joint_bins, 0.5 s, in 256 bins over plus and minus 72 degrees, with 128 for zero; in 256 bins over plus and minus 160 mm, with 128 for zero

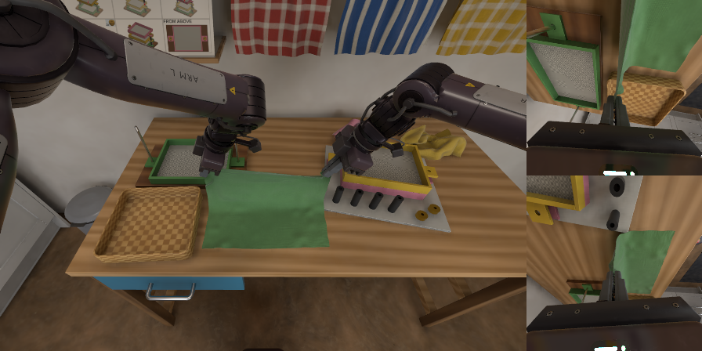R joints 103 50 -104 92 -62 21 45, 563 -174 150, 13 42 -90, -99 0 -14, 2. L joints 124 -1 -141 83 -69 27 -108, 564 156 150, 13 43 -90, -99 0 -14, 2. Torso joints 685. Base. Head 0 47. Camera 136 -2 596, 68 0 -73, 0 -100 0

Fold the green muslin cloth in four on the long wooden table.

125 137 128 142 135 118 130 0 127 137 136 142 126 113 138 0 129 128 128 128 128 128
